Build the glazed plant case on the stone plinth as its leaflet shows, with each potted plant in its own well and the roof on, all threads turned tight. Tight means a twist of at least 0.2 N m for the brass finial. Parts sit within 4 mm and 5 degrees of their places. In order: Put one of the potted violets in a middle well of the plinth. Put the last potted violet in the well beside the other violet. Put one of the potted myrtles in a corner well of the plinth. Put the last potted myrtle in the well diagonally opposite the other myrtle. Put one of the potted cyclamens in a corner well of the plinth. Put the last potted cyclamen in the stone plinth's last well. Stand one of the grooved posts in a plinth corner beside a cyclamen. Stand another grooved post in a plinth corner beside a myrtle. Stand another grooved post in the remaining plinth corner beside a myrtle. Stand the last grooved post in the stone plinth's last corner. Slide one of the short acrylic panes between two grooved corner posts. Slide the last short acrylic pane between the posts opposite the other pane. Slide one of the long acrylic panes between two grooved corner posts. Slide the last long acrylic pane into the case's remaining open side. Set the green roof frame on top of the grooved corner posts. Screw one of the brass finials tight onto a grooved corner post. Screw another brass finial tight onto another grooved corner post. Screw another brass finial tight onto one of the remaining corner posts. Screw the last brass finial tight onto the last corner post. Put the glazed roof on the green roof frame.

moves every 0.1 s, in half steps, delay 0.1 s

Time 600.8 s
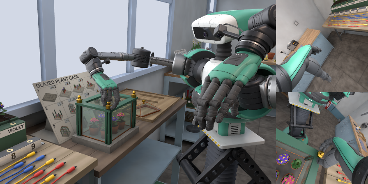C515 R469578503499600499590500456032t515523624i523570625m506570625r490540566l479539559e500537573 L540538375500600500581500558096t515512623i521394624m504394625r487393622l472396602e637523397

R502498501503492499500
hold
hold
R500500500502502501500t500504500i500496500m500495500
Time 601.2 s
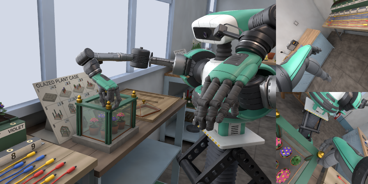C515 R469579503500600500596499471032t515523624i523570625m506570625r490540566l478539560e499536568 L540538375500600500581500558096t515512623i521394624m504394625r487393622l472396602e637523397

R501500498502504501500t500505500
R500500500500510500500i500496500m500495500
R502500501500520500500t500499500i500496500m500495500
R501500503500536500500i500496500
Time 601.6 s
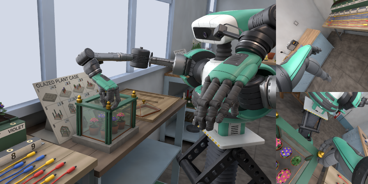C515 R469579503500600500595500469024t515527624i523566625m506565625r490540566l478539560e499536568 L540538375500600500581500558096t515512623i521394624m504394625r487393622l472396602e637523397

R500500500500554500500t500505499i500499500m500498499r500500499l500500499
R499500502500580500500t501514497i500496499m500495498r500500497l501501498e517496579
R499500502499600502500t502521494i499493497m500492496l501501497
R501498503499612502500i499491497r500500497
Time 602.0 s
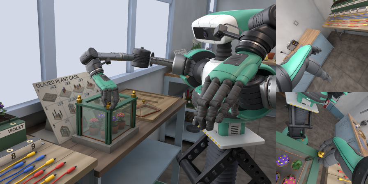C515 R469579503500600501578501437019t515529624i524563625m506562625r490540565l479539559e501536578 L540538375500600500581500558096t515512623i521394624m504394625r487393622l472396602e637523397

R502498501497614501500t503518495i498490497m499491496r500500497l501500498e542484596
R502498501497614501500r500500497l500500498
R503496499497612501500r500500497l500500498e544458562
R503498499497606501500r500500497l500500498e538446540
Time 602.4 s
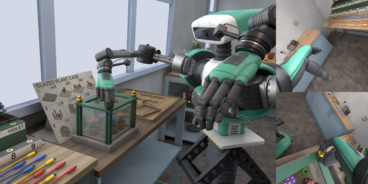C515 R469579503500600501512501401017t514531624i523563625m506561624r490540561l479540556e509533597 L540538375500600500581500558096t515512623i521394624m504394625r487393622l472396602e637524397

R503498499497600501500
R503498499499596502500t504518494m500492497r500501498l500501498
R503498499499596502500e510446482
R501498498501598503500e503434462
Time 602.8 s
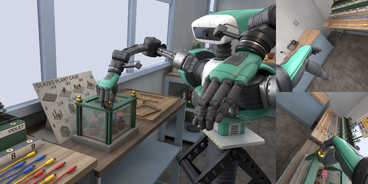C515 R469579503501600501445501417017t514530624i523563625m506561625r490540558l479540553e515523602 L540538375500600500581500558096t515512623i521394624m504394625r487393622l472396602e637524397

R501498498502604501500r500501498l500501498
R501498498502612501500
R499498497501616503500e477454404
R499498497501616503500r499502499
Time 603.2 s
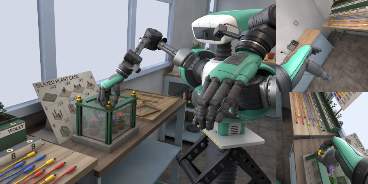C515 R469579503501600500404501473017t515531624i523563625m506561625r490541556l478541551e513513592 L540538375500600500581500558096t515512623i521394624m504394625r487393622l472396602e637524397

R499498497502616501500e480470386
R501498498502616501500
R501496498504616502500
R501498498503606499500e487510406
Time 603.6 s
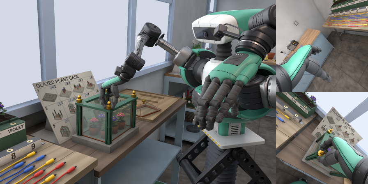C515 R469579503501600499413501550017t515530624i523563625m506561625r490543555l478542551e509507572 L540538375500600500581500558096t515512623i521394624m504394625r487393622l472396602e637523397

R501498498503568499500
R500496500
hold
hold
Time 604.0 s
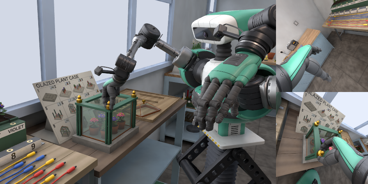C515 R469579503501600500447500585017t515531624i523563625m506561625r490543555l478542551e507508560 L540538375500600500581500558096t515512623i521394624m504394625r487393622l472396602e637524397

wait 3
R500496500
R500494500
hold
hold
R500496500t503516495m500493497
Rt501508498i499495499m500496499
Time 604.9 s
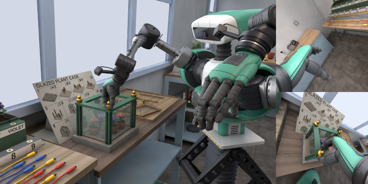C515 R469579503501600501447500585017t515530624i523563625m506561625r490543555l478542551e508508560 L540538375500600500581500558096t515512623i521394624m504394625r487393622l472396602e637524397

R500494500500494500500t500499500i500501500m499500500
R500494500500482500500m500501500
R500494500500464500500t500499500i500501500m500502500
R502494501500432500500t500499500i500502500m500502500
R501494503498402499500t500497500i500503500m500503500e514490586
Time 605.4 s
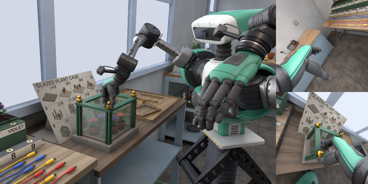C515 R469578503501600501437500578021t515528624i523565626m506563626r490543555l478542551e508508562 L540538375500600500581500558096t515512623i521394624m504394625r487393622l472396602e637524397

R501498503498384499500t500495500i500505500m500507499r500499502l500499501
R501500503500380500500t500496500m501506499r500498506l501498505e521514611
R502502501500380500500i500502500r500499504l500499504
R500500500498382499500m500500501r500497504l501499506e524540603
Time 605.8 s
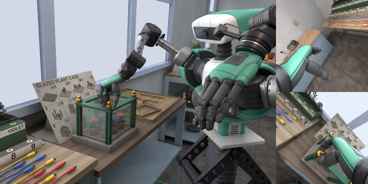C515 R469578503501600501401500516031t515524624i523570626m506570625r490542558l478540553e511508581 L540538375500600500581500558096t515512623i521394624m504394625r487393622l472396602e637523397

R499500502498388499500r500498504
R499500502498392499500l501499504
R499500502498398499500
R497500501498402499500r500500502l500500501
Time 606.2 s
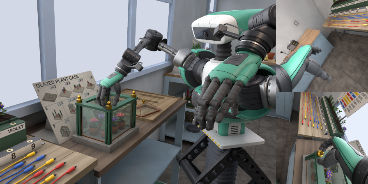C515 R470578503500600502419501441032t515523624i523570626m506570626r490539564l479539559e515516598 L540538375500600500581500558096t515512623i521394624m504394625r487393622l472396602e637524397

R497502501499404497500
R498502499499402497500r500501501
R500502500499402497500r500501501
R500502500499394497500
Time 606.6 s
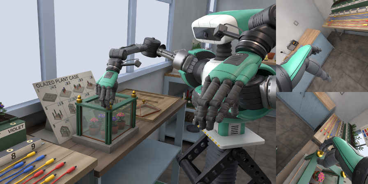C515 R469577503499600502474501403032t515523624i523570626m506570626r490539565l478539560e513526601 L540538375500600500581500558096t515512623i521394624m504394625r487393622l472396602e637524397

R500502500500386496500e457532432
R501502498500382496500
R502500496499380497500
R502504496501380498500e463512385
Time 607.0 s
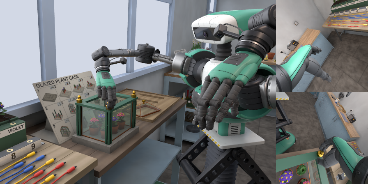C515 R469578503499600501547501412032t515523624i523570626m506570626r490540566l479539560e505533589 L540538375500600500581500558096t515512623i521394624m504394625r487393622l472396602e637523397

R501506498501382498500
R503504499503416497500
hold
R502500501503492499500
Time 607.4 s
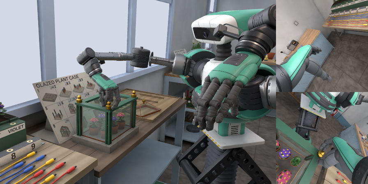C515 R469579503500600499595500468032t515523624i523570626m506570626r490540566l479539560e499536569 L540538375500600500581500558096t515512623i521394624m504394625r487393622l472396602e637524397

hold
hold
hold
hold
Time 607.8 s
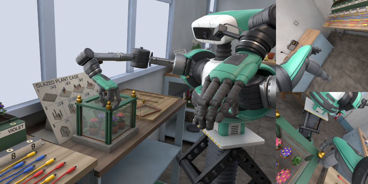C515 R469579503500600500596500471032t515523624i523570626m506570626r490540566l479539560e499536568 L540538375500600500581500558096t515512623i521394624m504394625r487393622l472396602e637524397

R501502498
hold
hold
hold
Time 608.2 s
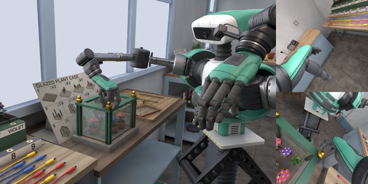C515 R469579503501600500596500471032t515523624i523570626m506570626r490540566l479539560e499536567 L540538375500600500581500558096t515512623i521394624m504394625r487393622l472396602e637524397

R500500500500502500500t500504500i500495500m500495500
R500500500500504500500t500505500i500494500m500494500
R500498500500510500500i500494499m500494499
R500498500500518500500t500504500i500495499m500495499
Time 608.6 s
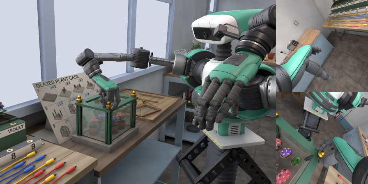C515 R469579503501600500595500469024t515527624i523565626m506565626r490540566l479539560e499536568 L540538375500600500581500558096t515512623i521394624m504394625r487393622l472396602e637524397

R500498500499536502500t501501500i500499500m500499500e507494540
R502500501499554502500t501508498i500497499m500497499r500500499l500500499
R501500503500580500500t502515496i499493498m500494497r500500497l501500497
R501500503500600500500t502519494i499491497m500491496e527492596
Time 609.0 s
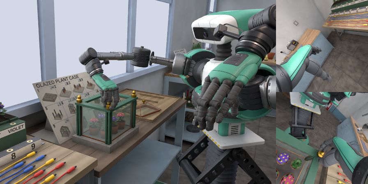C515 R469579503500600501583501444019t515528624i523563625m506563625r490540565l478539559e500535574 L540538375500600500581500558096t515512623i521394624m504394625r487393622l472396602e637524397

R499498502497612501500r500500497l501501497
R502498501497614501500t502518494i499491497m500490496r500500497e544476596
R502498501497614501500r500500497l501500498
R502498501499610502500t503518495i498492498r500500497l500500498e544454560
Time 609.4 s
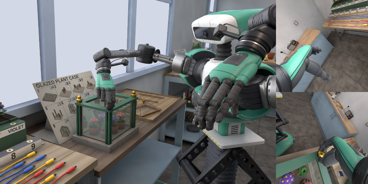C515 R469579503500600501521501402017t514530624i524561624m506562625r490540561l479540556e507533593 L540538375500600500581500558096t515512623i521394624m504394625r487393622l472396602e637523397

R501498498499604502500l500500498
R501498498497598501500r500501497l500500498e531442519
R501498498497594501500
R502498501499592502500l500501498
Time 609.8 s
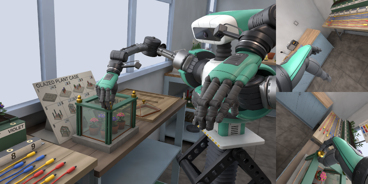C515 R469579503500600500452500412017t514529624i523561625m507562625r490540558l479540553e514524601 L540538375500600500581500558096t515512623i521394624m504394625r487393622l472396602e637524397

R502498501502592501500
R501498498502600501500t504518494r500501499
R501498498502610501500
R501498498502614501500e478454406
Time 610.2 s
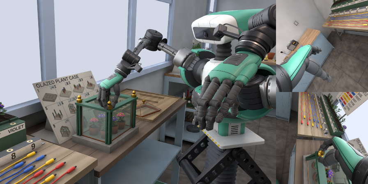C515 R469579503501600500408501460017t514530624i523562625m507563625r490541557l478541551e515515597 L540538375500600500581500558096t515512623i521394624m504394625r487393622l472396602e637524397

R500498500502616501500r499501499l500501499
R500498500504616502500e478472387
R501498498504616502500
R501498498504616502500e483496389
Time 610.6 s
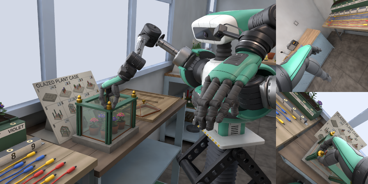C515 R469579503501600500407501537017t515530624i523562625m507562625r490542556l478542551e510508578 L540538375500600500581500558096t515512623i521394624m504394625r487393622l472396602e637524397

R501498498503612499500
R501498498503576499500
R501498498503534499500
hold
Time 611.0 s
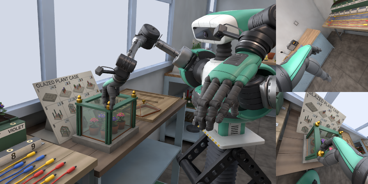C515 R469579503500600500447500585017t515530624i523562625m507563625r490542556l478542551e507509561 L540538375500600500581500558096t515512623i521394624m504394625r487393622l472396602e637523397

hold
Rt502512496i499494498m499492497r500501500
Rt502512497m499493497
hold
R502496501
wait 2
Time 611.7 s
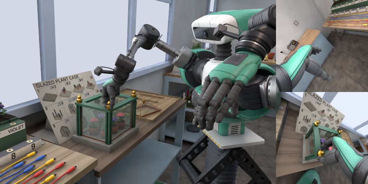C515 R469579503501600501448500585018t516529624i524562625m506562625r490543556l478542550e507509560 L540538375500600500581500558096t515512623i521394624m504394625r487393622l472396602e637523397

R500496500500498500500t501510497i499495498m500495498
R500496500500494500500t500504499i500498499m500498499
R500494500499482502500t500499500i500501500m500501500
R500494500499464502500t500499500i500501500m500501500e508486527
R500494500500432500500t500498500i500502500m500502500
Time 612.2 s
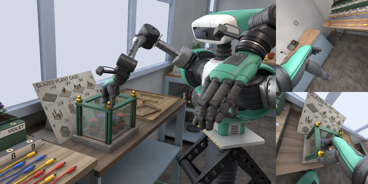C515 R469579503500600501441499580021t515528624i524563625m506564625r490543556l478542550e507509561 L540538375500600500581500558096t515512623i521394624m504394625r487393622l472396602e637523397

R501496503501402498500t500498500i500502500m500502500e516488582
R501496503499384497500t500495500i500505500m500505500r500500501l500500501
R501498503498380499500t500497500i500505500m500505500r500498504l500499503e521514615
R501500503498380499500r500499503l501497504
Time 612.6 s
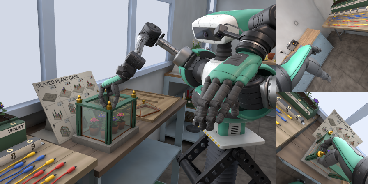C515 R469578503501600501403501526028t515524624i524567625m506568625r490543557l478542551e510507575 L540538375500600500581500558096t515512623i521394624m504394625r487393622l472396602e637524397

R501500503500382500500r500498506l501499504
R499500502500388500500r500500504l500500502e521546589
R500500500498392499500m501500500r500500504l500500502
R497500501498398499500r500500502l500500502
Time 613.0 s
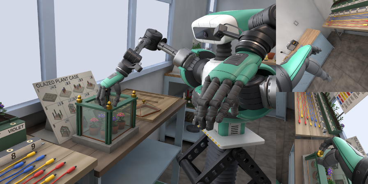C515 R470578503500600502414501449032t515523624i524570625m506570625r490541563l478540556e514514595 L540538375500600500581500558096t515512623i521394624m504394625r487393622l472396602e637524397

R497500501498402499500r500500502
R497502501498404499500l501500502
R497502501497402497500r500499501
R497502501497400497500r500499501
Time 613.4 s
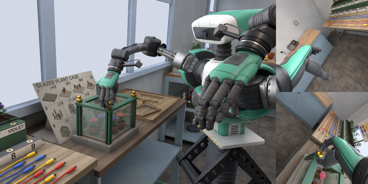C515 R469578503499600502466501406032t515523624i524570625m507570625r490541565l478540558e514524601 L540538375500600500581500558096t515512623i521394624m504394625r487393622l472396602e637524397

R500500500499394497500l500500501
R501500498499388497500e457530432
R501500498499382497500
R501500498501380498500
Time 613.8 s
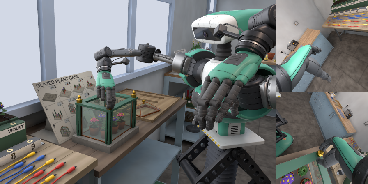C515 R469578503499600500538501407032t515523624i524570625m507570625r490540566l478540559e507532594 L540538375500600500581500558096t515512623i521394624m504394625r487393622l472396602e637524397

R501504498501380498500e460514382
R501506498502382496500
R503506499502416496500
R503502499503462499500
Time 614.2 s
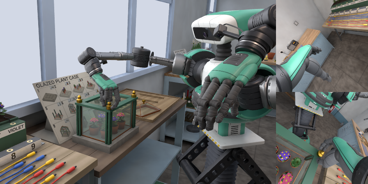C515 R469579503500600499593500464032t515523624i524570625m507570625r490540566l478540559e500535573 L540538375500600500581500558096t515512623i521394624m504394625r487393622l472396602e637524397

hold
hold
hold
hold
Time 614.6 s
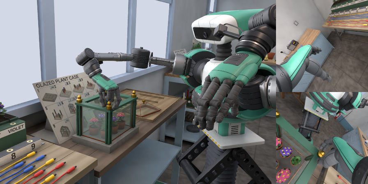C515 R469579503500600500596500471032t515523624i524570625m507570625r490540566l478540559e499536568 L540538375500600500581500558096t515512623i521394624m504394625r487393622l472396602e637524397

R500502500
hold
hold
hold
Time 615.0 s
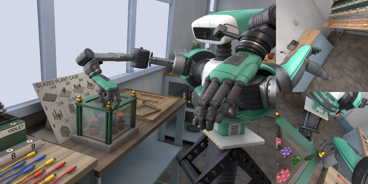C515 R469579503500600500596500471032t515523624i524570625m507570625r490540566l478540559e499536568 L540538375500600500581500558096t515512623i521394624m504394625r487393622l472396602e637524397

Rt500504500i500497500m500496500
R500500500500504500500t500505500i500496500m500495500
R500500500500510500500i500496500m500495500e504494512
R500500500500520500500t500504500i500496500m500495500
R500498500500536500500t499504500i500496500m499500500
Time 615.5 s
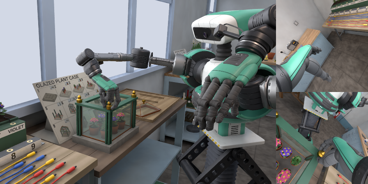C515 R469579503500600500595500468023t516528624i524566625m507566625r490540566l478540559e499536569 L540538375500600500581500558096t515512623i521394624m504394625r487393622l472396602e637524397

R500498500500554500500t499500500i500498501m500499500
R500500500500578500500t501507498i499498499m500496498r500500499e519496579
R502500501499600502500t502513496i499495498m500493497r500500497l501500497
R501498503499612502500t503516495i499494497m499493497e539484605
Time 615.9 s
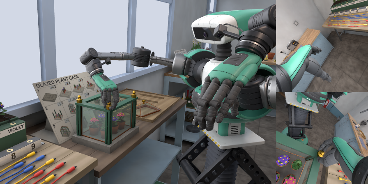C515 R469579503500600501578501437020t514529624i524564626m507564625r490540566l478540559e501535578 L540538375500600500581500558096t515512623i521394624m504394625r487393622l472396602e637524397

R504498502497614501500t503516495i499493498m499493498r500500497
R502498501497614501500t504517494i499492497m500492497r500500497l501500498e544470581
R503496499497610501500m500492497l500500498
R503496499497604501500t504517494i498490497m500491497r500500497l500500498e538444538
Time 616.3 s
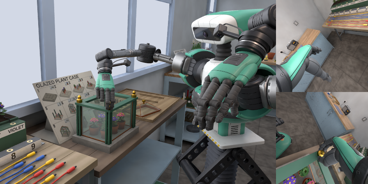C515 R469579503500600501511501401017t514531624i524564625m506562625r490540562l479540556e509532597 L540538375500600500581500558096t515512623i521394624m504394625r487393622l472396602e637523397

R503498499497596501500t503517495l500500498
R503496499499592502500m500492497r500501497l500501498e522438498
R503496499500592500500
R503498499500594500500
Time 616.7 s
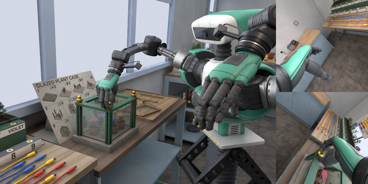C515 R469579503501600501446501416017t515531624i523564625m506562625r490540559l479540553e515521602 L540538375500600500581500558096t515512623i521394624m504394625r487393622l472396602e637524397

R501498498502600501500t504518494r500501499l500501498
R501498498504610502500
R502496496503614503500
R499496497501616503500r499501499e477464395
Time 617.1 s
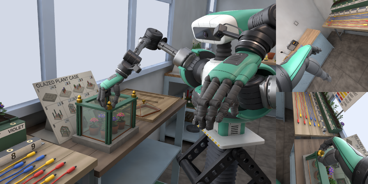C515 R469580503502600500405502469017t515531624i523564625m507562625r490541557l478541551e514512593 L540538375500600500581500558096t515512623i521394624m504394625r487393622l472396602e637524397

R499496497502616501500
R499496497502616501500e480484386
R501498498504616502500
R501496498504610502500
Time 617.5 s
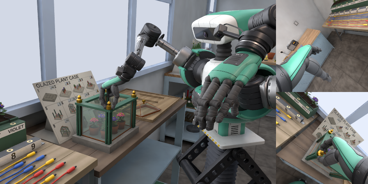C515 R469580503501600499411501546017t515531624i523564625m507562625r490542556l478542551e509507573 L540538375500600500581500558096t515512623i521394624m504394625r487393622l472396602e637524397

R501496498503576499500e492510436
hold
R500496500500508500500
hold
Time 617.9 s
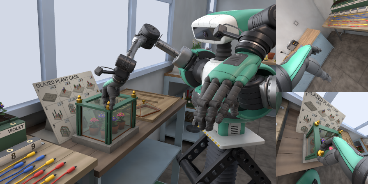C515 R469580503501600500447500585017t515531624i523564625m507562625r490542556l478542551e507509560 L540538375500600500581500558096t515512623i521394624m504394625r487393622l472396602e637524397

Rt502513496i499493498m499495498r500501499
Rt501507498i500496499m500497499r500501500
R500496500502496501500t500501500i500499500m500499500r500499500
R500496500500488500500t500499500i500501500m500501500r500499500
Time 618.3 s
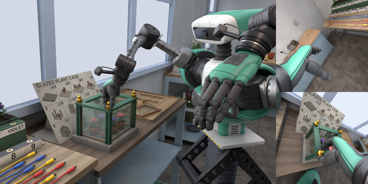C515 R469580503501600500448500585018t515530624i524564625m506562625r490543556l478542551e507509560 L540538375500600500581500558096t515512623i521394624m504394625r487393622l472396602e637524397

R500494500500476500500t500499500i499501500m500501500
R500494500500452500500t500499500i500502500m500502500
R499496502500418500500t500498500i500503500m500503500e512488566
R499496502500394500500t500495500i500505500m500506500r500500503l500499501
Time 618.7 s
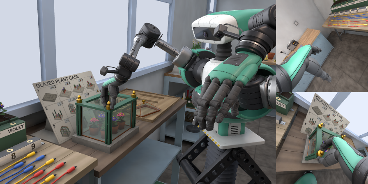C515 R469579503500600501429500570023t515528624i524567625m506565625r490542556l478542551e508508563 L540538375500600500581500558096t515512623i521394624m504394625r487393622l472396602e637524397

R501498503500384500500i500504500m500506499r500499503l501498505e518506607
R502498501498380499500i500501500m500503500r500499507l500499504
R502500501498380499500l501498504e525532612
R499502502498382499500r500500503l501499504
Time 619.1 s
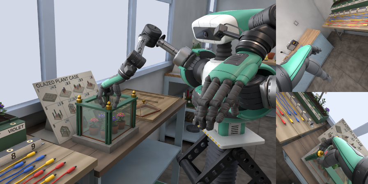C515 R469578503501600501400501497032t515524624i524570625m506571625r490540562l478540555e511509583 L540538375500600500581500558096t515512623i521394624m504394625r487393622l472396602e637523397

R499502502500388500500r500500502l501500504
R499500502498394499500r500500502
R500498500498400499500r500500502e505546539
R497500501498404499500l500500501
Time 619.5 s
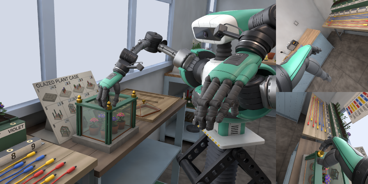C515 R470578503500600502430501429032t515523624i524570625m506570625r490540565l479539559e515518599 L540538375500600500581500558096t515512623i521394624m504394625r487393622l472396602e637524397

R497502501498404499500
R497502501499402497500
R498500499499398497500
R501500498500392496500
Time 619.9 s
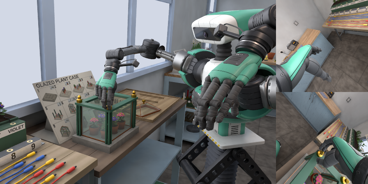C515 R469578503499600501489501401032t515523624i524570625m506570625r490540566l479539560e513527601 L540538375500600500581500558096t515512623i521394624m504394625r487393622l472396602e637524397

R501500498500384496500e454532422
R501502498499380497500
R501502498499380497500e459510390
R503506499501380498500
